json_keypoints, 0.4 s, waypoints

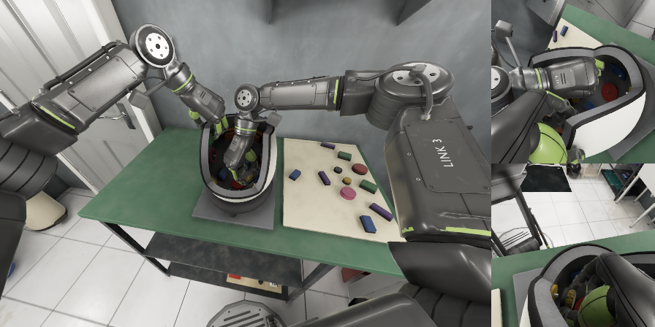R 429 -114 136, -11 -34 -93, -39 88 -28, 13, tips 16 28 124, 15 66 125, 7 45 62, -10 43 56, -22 42 51. L 534 -21 250, 42 1 -91, 46 86 22, 26, tips 10 -23 123, 25 -64 126, 3 -63 126, -10 -43 56, -22 -41 51. Base. Camera 106 -20 506, 71 -18 -68, -24 -97 0
{"right": {"points": [442.7, -73.0, 248.0, 435.6, -128.7, 140.7, 422.8, -99.8, 131.6], "thumb": [15.5, 27.6, 124.0], "index": [15.0, 66.1, 125.1], "middle": [6.6, 45.1, 62.4], "ring": [-9.9, 43.4, 55.7], "little": [-21.8, 42.1, 50.6]}, "left": {"points": [483.8, -22.9, 358.8, 544.5, -1.5, 255.0, 523.6, -41.0, 244.7], "thumb": [9.9, -22.6, 123.2], "index": [25.4, -63.7, 125.7], "middle": [3.2, -63.4, 125.7], "ring": [-10.2, -42.7, 55.7], "little": [-21.8, -41.4, 51.2]}, "base": [0.0, 0.0, 0.000]}

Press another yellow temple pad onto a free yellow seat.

{"right": {"points": [436.0, -77.7, 245.2, 426.4, -127.8, 136.1, 418.6, -110.2, 130.6], "thumb": [16.6, 42.2, 120.0], "index": [17.2, 52.0, 121.1], "middle": [6.6, 45.6, 62.6], "ring": [-10.0, 43.5, 55.5], "little": [-22.2, 42.1, 51.1]}, "left": {"points": [482.5, -24.1, 356.8, 539.8, -8.8, 251.3, 525.5, -35.5, 244.2], "thumb": [20.9, -76.2, 93.6], "index": [20.3, -39.6, 115.7], "middle": [5.3, -38.7, 112.7], "ring": [-10.6, -42.1, 55.8], "little": [-21.1, -40.6, 52.1]}, "base": [-0.2, -0.1, 0.000]}
